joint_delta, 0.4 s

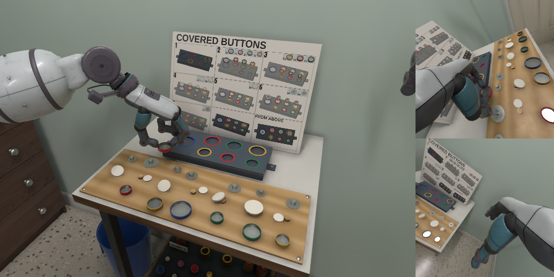R joints 32 119 22 111 -77 62 -146, 663 -413 326, 0 0 -100, 100 0 0, 119, tips 21 -14 152, 30 130 154, 6 130 155. L joints 117 40 -74 91 96 -63 -19, 821 55 56, 1 -4 -100, -39 92 -4, 16, tips 24 -32 134, 26 -82 136, 9 -56 79. Torso joints 275. Camera 283 -259 486, 78 28 -55, 33 -94 -1

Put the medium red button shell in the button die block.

R499498499501499499500500 L513361509290540466356485t500497499i501505498m500500500 T501
